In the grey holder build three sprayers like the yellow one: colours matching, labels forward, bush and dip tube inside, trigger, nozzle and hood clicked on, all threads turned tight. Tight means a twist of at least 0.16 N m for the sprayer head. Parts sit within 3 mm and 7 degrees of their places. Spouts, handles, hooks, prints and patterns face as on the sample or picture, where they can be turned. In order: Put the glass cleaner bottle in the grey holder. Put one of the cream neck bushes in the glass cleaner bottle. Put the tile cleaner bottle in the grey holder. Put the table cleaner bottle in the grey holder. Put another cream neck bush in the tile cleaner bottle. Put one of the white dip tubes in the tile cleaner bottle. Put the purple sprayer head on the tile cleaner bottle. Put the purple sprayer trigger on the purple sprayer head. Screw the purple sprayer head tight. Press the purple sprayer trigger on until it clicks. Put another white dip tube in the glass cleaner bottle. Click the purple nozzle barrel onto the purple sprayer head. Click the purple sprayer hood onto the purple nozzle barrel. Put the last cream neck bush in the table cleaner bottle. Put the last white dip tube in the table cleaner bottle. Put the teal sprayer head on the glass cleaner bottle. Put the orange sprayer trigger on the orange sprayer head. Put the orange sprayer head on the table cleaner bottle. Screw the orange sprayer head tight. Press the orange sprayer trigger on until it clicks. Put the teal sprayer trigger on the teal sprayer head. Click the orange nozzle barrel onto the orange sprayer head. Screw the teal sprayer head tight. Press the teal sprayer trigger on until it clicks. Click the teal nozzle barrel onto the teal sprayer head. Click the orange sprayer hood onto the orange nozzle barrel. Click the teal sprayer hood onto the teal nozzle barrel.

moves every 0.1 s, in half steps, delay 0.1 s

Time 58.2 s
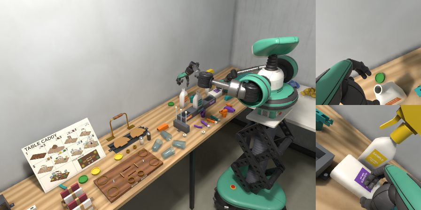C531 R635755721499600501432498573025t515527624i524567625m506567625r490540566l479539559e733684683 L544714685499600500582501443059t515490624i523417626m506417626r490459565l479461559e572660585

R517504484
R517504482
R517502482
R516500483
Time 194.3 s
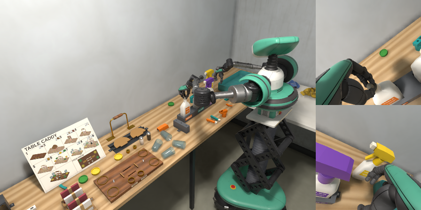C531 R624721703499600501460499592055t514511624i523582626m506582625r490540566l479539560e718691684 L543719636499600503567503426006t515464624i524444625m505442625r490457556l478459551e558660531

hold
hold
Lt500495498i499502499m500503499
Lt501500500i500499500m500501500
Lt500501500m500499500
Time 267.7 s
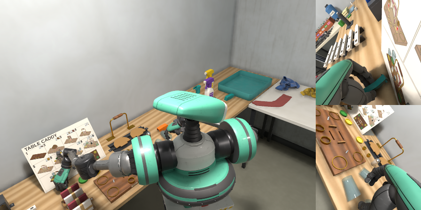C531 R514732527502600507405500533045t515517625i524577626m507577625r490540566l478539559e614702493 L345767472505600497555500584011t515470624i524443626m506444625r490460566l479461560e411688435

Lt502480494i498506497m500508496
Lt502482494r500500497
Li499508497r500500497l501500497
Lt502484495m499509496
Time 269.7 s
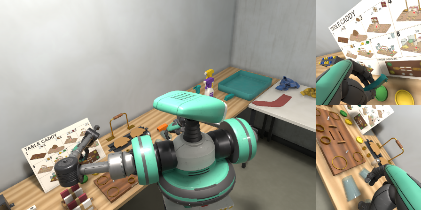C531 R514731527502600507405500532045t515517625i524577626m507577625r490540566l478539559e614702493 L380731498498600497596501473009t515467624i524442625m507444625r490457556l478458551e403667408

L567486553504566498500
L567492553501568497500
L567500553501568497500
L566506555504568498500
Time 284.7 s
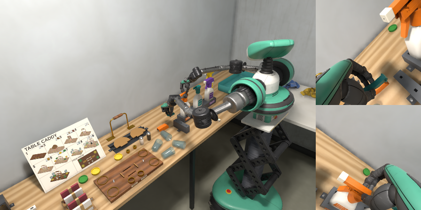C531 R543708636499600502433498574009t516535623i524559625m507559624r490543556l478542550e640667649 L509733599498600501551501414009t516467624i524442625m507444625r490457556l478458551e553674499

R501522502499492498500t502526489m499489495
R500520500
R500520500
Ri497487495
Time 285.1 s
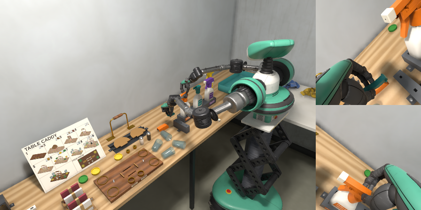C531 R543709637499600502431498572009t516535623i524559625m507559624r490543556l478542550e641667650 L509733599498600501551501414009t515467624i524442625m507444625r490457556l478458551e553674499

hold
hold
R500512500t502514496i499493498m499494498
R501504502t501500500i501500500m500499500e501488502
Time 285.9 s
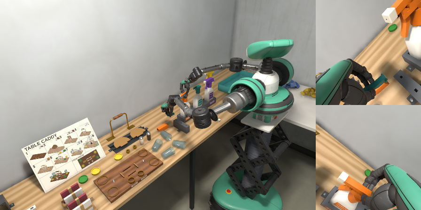C531 R543708637500600502430499571014t515532624i524561625m507562624r490543556l478542550e641664650 L509733599499600501551501414009t515467624i524442625m507444625r490457556l478458551e553674499

R527440513500476500500t500491500i500508500m500508500r500498504l500499503
R549434524500456500500i500509500
R565442533499440498500m500506501r500498507l501498506
R572454536497434499500r500500504l500499503
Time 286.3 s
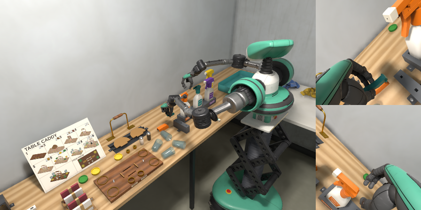C531 R552695641500600502413499549031t515524624i524570625m507569625r490541560l478540554e652660661 L509733599499600501551501414009t515467624i524442625m507444625r490457556l478458551e553674499

R573480538498432501500r500500504
R572508536500432500500r500500502l500500502
R568536534499434498500r500500502
R562550530497440499500r500500502
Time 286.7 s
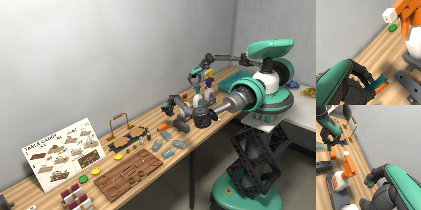C531 R567696648499600502400499503032t515523624i524571625m507570625r490541564l478540557e670666673 L509733599499600501551501414009t515467624i524442625m507444625r490457556l478458551e553674499

R550546525497454499500l501500502
R535532518499468498500r500499501
R515516508499484498500r500499501
Rl500499501
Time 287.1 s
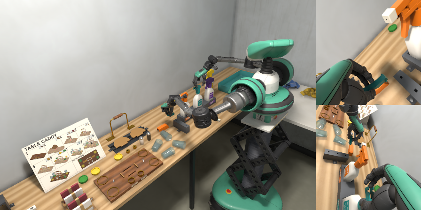C531 R574703652499600501402500478032t515523624i524571625m507570625r490540566l479540559e678672675 L509733599499600500551501414009t515467624i524442625m507444625r490457556l478458551e553674499

R500500500500500500500
hold
Rt500502500i500498500m500497500
R500504500t500504500i500496500m500495500
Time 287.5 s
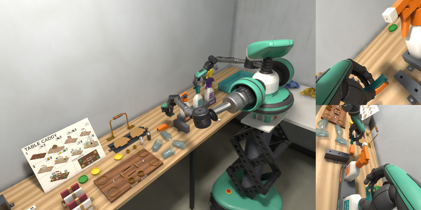C531 R574703652499600501402500478032t515523624i524570625m507570625r490540566l479539560e678672675 L509733599499600501551501414009t515467624i524442625m507444625r490457556l478458551e553674499

R500508500i500496500m500495500
R500512500t500504500i500496500m500495500
R500514500t500503500i500496500m500495500
R502516499t500503500i500496500m500495500
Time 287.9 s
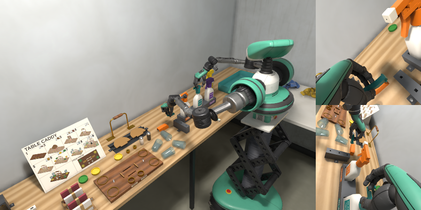C531 R574706652500600501402500478020t515528624i524565625m507562625r490540566l478539560e679673675 L509733599499600501551501414009t515467624i524442625m507444625r490457556l478458551e553674499

R503514501t500503500i500496500m500495500
R501514502t500503500i500495500m500495500
R500514500t500503500i500495500m500494500 Lt502485496m499509496
R499514498t499504500i500495500m500494500
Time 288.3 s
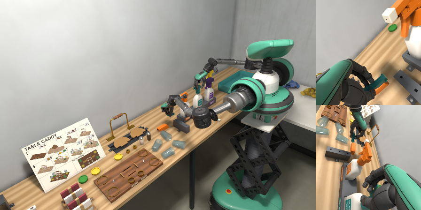C531 R574709652500600501402500478011t516532624i524559625m507556626r490540566l478539560e679675675 L509733599499600501551501414009t516467624i524442625m506445625r490457556l478458551e553674499

R500512500i500495500m500494500
R500510500t500504500i500495500
R500508500t500504500i500495500
Rt500504500i500495500
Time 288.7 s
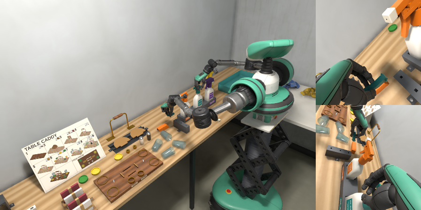C531 R574711652500600501402500478002t515536624i524554626m507551626r490540566l479539560e679676675 L509733599499600501551501414009t516467624i524442625m506445625r490457556l478458551e553674499

Rt500504500
Rt500504500
Rt500504501 Lt500484495i499506498
R498498501t500504500
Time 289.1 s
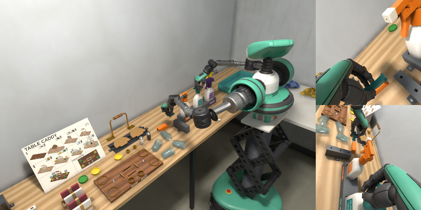C531 R574711652500600501402500478000t515540625i524551626m507551626r490540566l478539560e679676675 L509733599499600501551501414009t516467624i524442625m506445625r490457556l478458551e553674499

R484498504t500504498i499497499m499497498r500500499
R469500510t501508496i498496498m499495497r500500498l500501498
R457500525t501509496i498495498r500500497l501500497
R450500543t500503499i499498499m500498499r500500497l501501497
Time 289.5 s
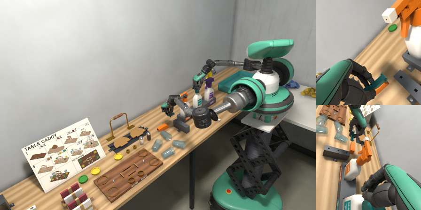C531 R569711655500600501402500478000t515542624i523550625m506550625r490540564l479539558e674676673 L509733599498600501551501414009t516467624i524442625m506445625r490457556l478458551e553674499

R459500563m500499500r500500497l501501497e464490488
R474500575r500500497
R509500572r500501498l500501498
R542500557t501509497i499496499m500495498l500500499
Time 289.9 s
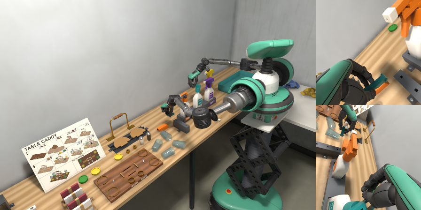C531 R563711668500600501402500478000t515542624i523550625m506550625r490540561l479540555e670674672 L509733599499600501551501414009t516467624i524442625m506445625r490457556l478458551e553674499

R573500538t502515494i498492497m499492496r500501498l500500499
R588502516t502515494r500501498l500501498
R580500484m499493496r500501497
R559500457l500501498e559500512
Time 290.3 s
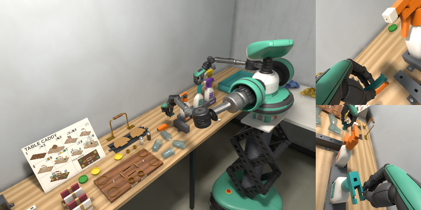C531 R579711673499600501402499478000t515543623i524549625m506549625r490542559l479541553e685676676 L509733599499600500551501414009t516467624i524442625m506445625r490457556l478458551e553674499

R528502433r499501498l500500498e528496505
R499502421t501511496i498494498m500495497r499501498l500501498
R470500423t500502499i499499499m500499499r500501498l500501498
R448500433t500501500i500500499m499500500r500501500l501500500
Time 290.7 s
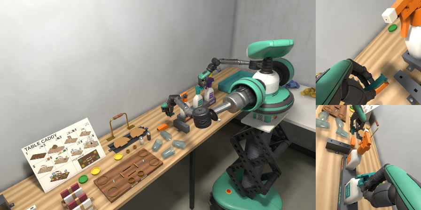C531 R581712659499600501402500479000t515541624i523549625m506545623r490543556l478542551e687676677 L509733599498600500551501414009t516467624i524442625m506445625r490457556l478458551e553674499

R431500460i500500499m500504502r500500502l501499502
R428502500t500502499i500499500r500499503l501498503
R430500540r500499503l500499503
R442500565r500499502l500499502
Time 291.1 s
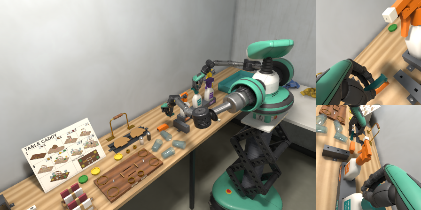C531 R566712656500600501402500478000t515542624i524551626m506549625r490542559l479541553e672676673 L509733598499600501551501414009t516467624i524442625m506445625r490457556l478458551e553674499

R470498575
R503500573e504492503
R538500559i499497499m500498499
R566500542t500507498i499495498m500497498
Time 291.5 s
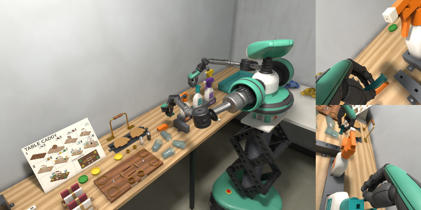C531 R565712671500600501402500478000t516542623i524551626m506550625r490541560l478540554e672675672 L508733599499600501551501414009t516467624i524442625m506445625r490457556l478458551e553674499

R585502518t501513495i498492497m500494496r500500499
R587500497t502516494i497492496m500493496r500501498l500501498
R566500467i497492497r500501497
R536500440
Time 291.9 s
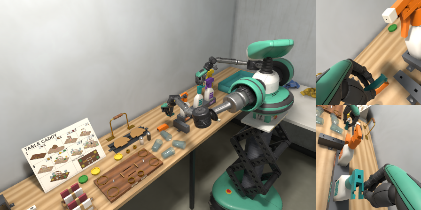C531 R582712671499600501402499478000t516544623i524550625m507549624r490542558l478541553e688677677 L509733599499600500551501414009t516467624i524442625m506445625r490457556l478458551e553674499

R502502419r500501498l500501498e500498500
R478502417e473498496
R452500432e445496491
R435500455
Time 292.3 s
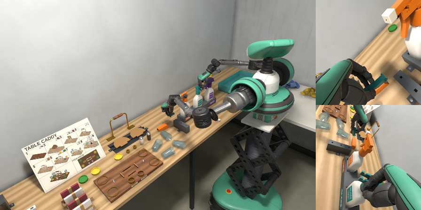C531 R579713655499600501402500478000t516544623i524550625m507548624r490543556l478542551e684677676 L509733599498600500551501414009t516467624i524442625m506445625r490457556l478458551e553674499

R427500496
R433502527t500511496i498494497m499496498r499501498l500500499
R443500558t500501499i500499499m499501500l500501499
R458498575t500500499m499502500r500500501l501500501
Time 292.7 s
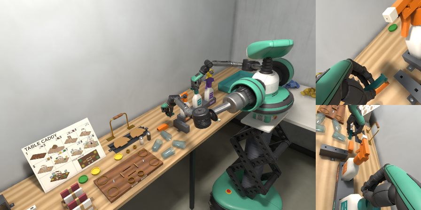C531 R563713661500600501402500478000t516543623i524551625m506549625r490544555l478542550e671676672 L509733599499600501551501414009t516467624i524442625m506445625r490457556l478458551e553674499

R491498577m499501500r500499503l501499503
R528500565i499497499m499498500r500498504l501498503
R564502547i499498500m500499500l501499503
R584500525t500502499i499497499r500499502l501499502e583500528
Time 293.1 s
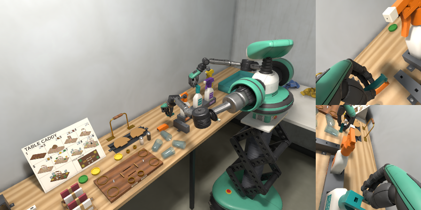C531 R571713673500600501402500478000t516543623i524551626m505549625r490542559l479541554e674677673 L508733599499600501551501414009t516467624i524442625m506445625r490457556l478458551e553674499

R585500498t500503499m500499499r500500499l501500500
R572500473t500501500i499499499m500501500r500500499
R542502452i499498500m500498500r500500501l500501500
R516500441i500499500m501500500r500500501l500500501
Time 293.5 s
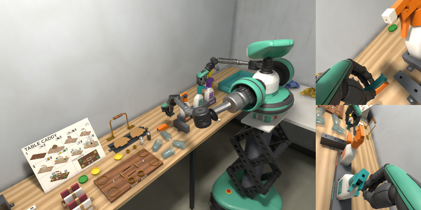C531 R583713669499600501402499478000t516542623i524551626m505549625r490542559l479541553e689677677 L509733599499600500551501414009t516467624i524442625m506445625r490457556l478458551e553674499

R498500445m500499500
R489500454i500498499
R488500465r500500501
R489500476
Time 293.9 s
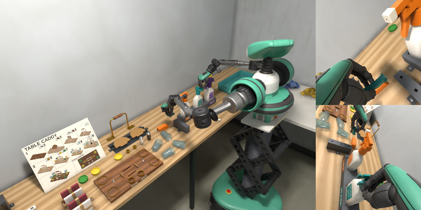C531 R582713659499600501402500478000t516542623i525550625m505547624r490542560l478540554e688677677 L509733599499600500551501414009t516467624i524442625m506445625r490457556l478458551e553674499

R491500484m500502500
hold
Rm500503501
hold
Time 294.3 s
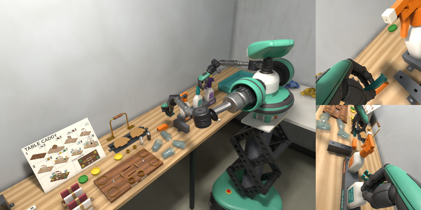C531 R581713657499600501402500478000t516541623i525550625m505547624r490542561l478540555e687677676 L509733599498600501551501414009t516467624i524442625m506445625r490457556l478458551e553674499

Ri499498499
hold
R499500503t500501500i499499500 L502498499502498499500
R504488512t500494500i501506501m500510502r500499501l500500501 L513494500505492493500
R505474522t500479502i501520502m501522503r500500502l500500502 L531490499509484488500
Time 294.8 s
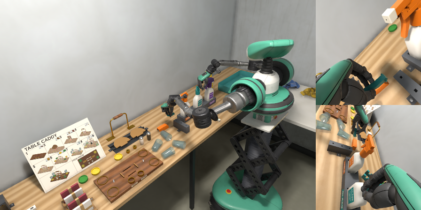C531 R581713657499600501402500478000t516542623i524551626m505549625r490542561l478540555e687677676 L509733599499600501552502415009t516467624i524442625m506445625r490457556l478458551e553674499

R494460531t500470501i501531501m501530501r500500502l500500503 L554482498517474482500
R480452531t500475500i500522499m501526499r500500502l500500502 L572476498525464475500
R472456524i498514498r500500502l500500502 L582472497532458471500
R475470516r500500502 L587474497536456474500
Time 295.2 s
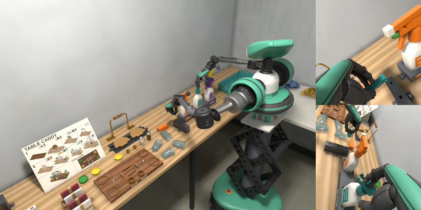C531 R579704663500600501402500478050t516514624i525578626m506579626r490541563l478540557e683674676 L522729599512598517569504428009t516467624i524442625m506445625r490457556l478458551e557669491

R484484509t499499500m500501500 L587476501538454477500
Rr500499501l501499501 L586480508541454478500
R501498502r500499501 L585484518541454480500
L579488525543454484500
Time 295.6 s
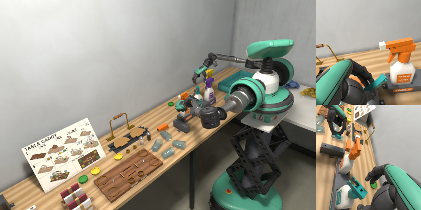C531 R576702665500600501402500478056t515511624i524582625m506582625r490541565l478540559e681673676 L540724601516586549589509456009t516467624i524442625m506445625r490457556l478458551e561664484

L575490535544454490500
Rr500500501 L565492540544458492500
L539494531529474496500
L514498513512490498500
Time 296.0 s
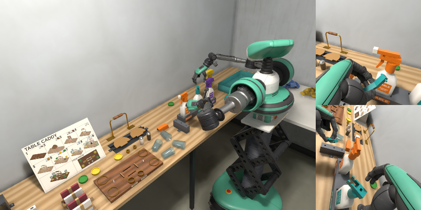C531 R576701665500600501402500478056t515511624i524582625m506582625r490540566l479539559e681673676 L555721609503566575599510487009t516467624i524442625m506445625r490457556l478458551e557674491

hold
hold
hold
hold
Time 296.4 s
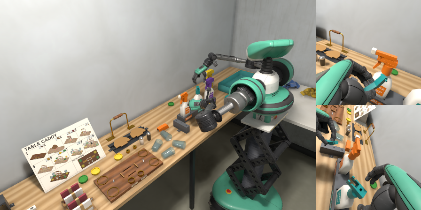C531 R576701665500600501402500478056t515511624i524582625m506582625r490540566l479539559e681673676 L555721610501564577599511490009t516467624i524442625m506445625r490457556l478458551e557675491

hold
hold
L500498500
L502498504503498501500
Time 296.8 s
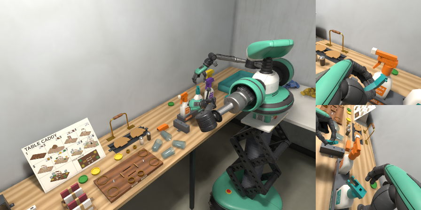C531 R576702665500600501402500478056t515511624i524582625m506582625r490540566l479539559e681673676 L555721610501564577599510490009t516467624i524442625m506445625r490457556l478458551e557675491

L506500511507496501500
L512502518512494501500
L518502529518490499500
L523502535523488501500e491552546
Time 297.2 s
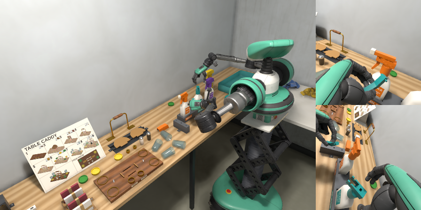C531 R576701665500600501402500478056t515511624i524582625m506582625r490540566l479539559e681673676 L557721614497558582599511495009t516467624i524442625m506445625r490457556l478458551e556681496

L525502539526488502500e495560550
Re501494502 L526500540527488504500e503566553
L526502540526486502500e510570556
L526502540527486504500e513566559
